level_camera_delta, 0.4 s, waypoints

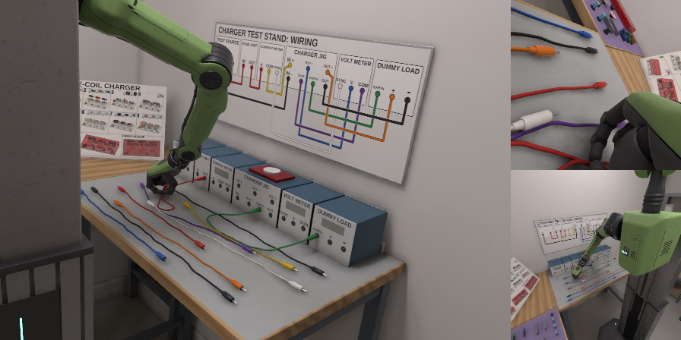R -232 526 1293, 9 95 31, -93 -2 36, 0, tips 17 36 106, 22 49 108, 6 45 65, -10 43 57. Base. Camera 536, 3 31 95, 99 -11 0

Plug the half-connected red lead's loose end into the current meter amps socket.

R499510500504501500500t501505498i499495497m500500500r500499501 B500500500
